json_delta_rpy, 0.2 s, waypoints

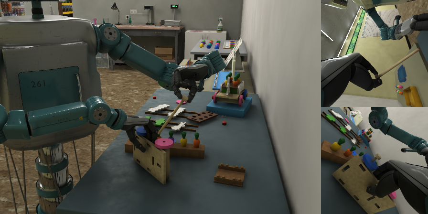R 380 219 948, 16 32 -93, -7 95 31, 19, tips 15 29 125, 24 63 125, 7 63 125. L 513 265 1141, 69 -52 -50, 32 84 -44, 6, tips 16 -32 124, 16 -60 125, 7 -44 63. Base. Camera 1198 -275 1403, -79 53 -32, 56 83 0

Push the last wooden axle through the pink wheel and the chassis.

{"right": {"grip": 0.19, "thumb": {"thumb_x": 0.2, "thumb_y": 0.0, "thumb_z": 0.1}, "index": {"index_x": 0.0, "index_y": -0.4, "index_z": 0.1}}, "left": {"position": {"x": -18.3, "y": -3.8, "z": 3.8}, "rotation": {"roll": 2.3, "pitch": -8.6, "yaw": -10.7}, "grip": 0.00, "thumb": {"thumb_x": 3.0, "thumb_y": -21.8, "thumb_z": -7.5}, "index": {"index_x": 3.2, "index_y": 21.4, "index_z": -8.6}, "middle": {"middle_x": 0.0, "middle_y": -0.1, "middle_z": 0.0}}}
